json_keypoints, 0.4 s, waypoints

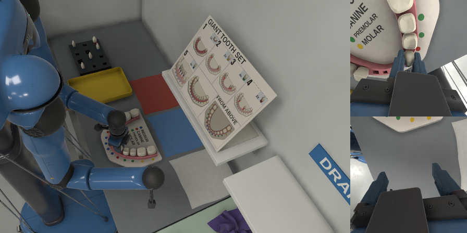R 340 -264 139, 2 36 -93, 100 -5 0, 94. L 294 -44 69, 0 0 -100, -70 -71 0, 21. Base. Camera 163 -695 1252, 30 50 -81, 92 -38 10
{"right": {"points": [337.3, -306.6, 250.6, 282.7, -260.5, 138.6, 396.5, -266.6, 138.6]}, "left": {"points": [293.8, -43.8, 189.2, 279.4, -58.2, 69.3, 307.8, -29.3, 69.2]}, "base": [0.0, 0.0, 0.000]}

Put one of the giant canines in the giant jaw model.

{"right": {"points": [337.4, -306.8, 250.5, 282.8, -260.6, 138.5, 396.6, -266.8, 138.6]}, "left": {"points": [293.8, -43.7, 177.2, 286.5, -51.0, 57.2, 300.8, -36.4, 57.2]}, "base": [0.1, 0.1, 0.000]}
